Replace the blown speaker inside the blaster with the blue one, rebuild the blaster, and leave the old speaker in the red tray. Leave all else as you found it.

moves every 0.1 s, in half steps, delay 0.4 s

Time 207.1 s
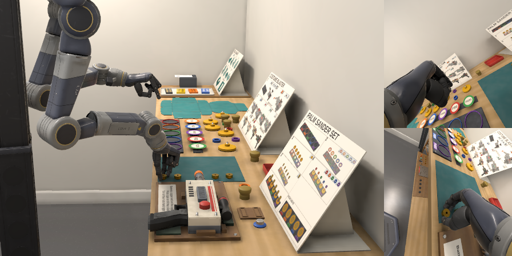C516 R477652641500600500544500590023t514528624i524565625m507566625r490543556l478541551e412591565 L469600712564576503424564496000t521456580i517452624m506456574r490460566l478461559e373587651

Rr500498506
Rr500498505l500500503
Rr500499504l500500502
Rr500500502l500500502
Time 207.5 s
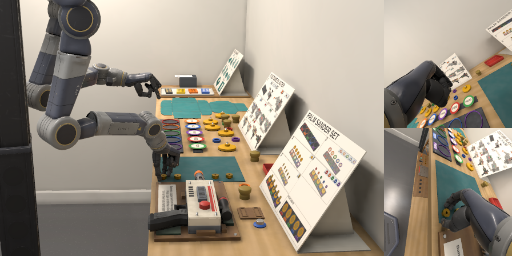C516 R477652641500600500544500590033t514523624i524570625m507570625r490543560l478540555e412591565 L469600712564576503424564496000t521456580i517452624m506456574r490460566l478461559e373587651

Rr500500502
hold
hold
R498494500
R498486500
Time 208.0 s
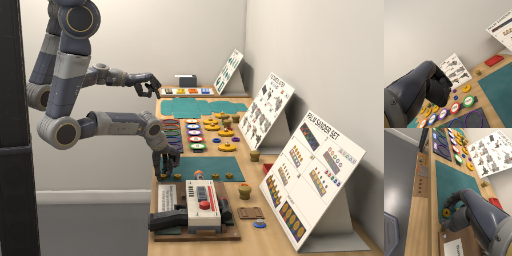C516 R477652641500600500544500590033t515522624i524571625m507571625r490541566l478539559e412591565 L469600712564576503424564496000t521456580i517452624m506456574r490460566l478461559e373587651

R498482498
R500480498
R500480498
R500482500
R498490500
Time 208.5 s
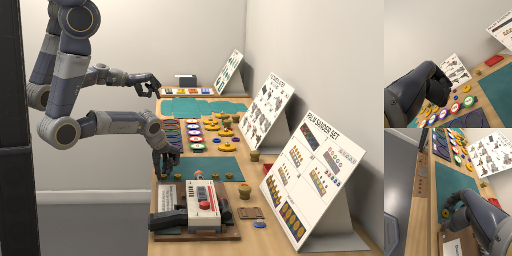C516 R477650641500600500544500590033t515522624i524571625m507571625r490541566l478539559e412591565 L469600712564576503424564496000t521456580i517452624m506456574r490460566l478461559e373587651

hold
hold
hold
Rt500497500i499505501m499497499
